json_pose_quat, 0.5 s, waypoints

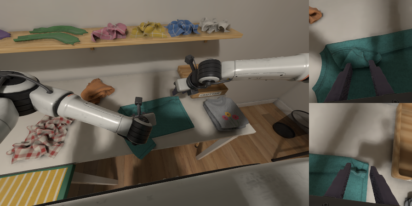R 526 -207 879, 53 4 -85, 8 -100 0, 45. L 454 26 811, 68 6 -73, 8 -100 0, 40. Base. Head -9 51. Camera 145 -12 1283, 62 -10 -78, -15 -99 0
{"right": {"position": [0.526, -0.207, 0.879], "rotation": [0.011, -0.960, -0.039, -0.276], "gripper": 0.045}, "left": {"position": [0.454, 0.026, 0.811], "rotation": [0.015, -0.929, -0.037, -0.369], "gripper": 0.040}, "base": [0.000, 0.000, 0.000], "head": [-0.154, 0.887]}

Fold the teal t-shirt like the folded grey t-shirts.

{"left": {"position": [0.439, 0.044, 0.848], "rotation": [0.013, -0.964, -0.037, -0.263]}}
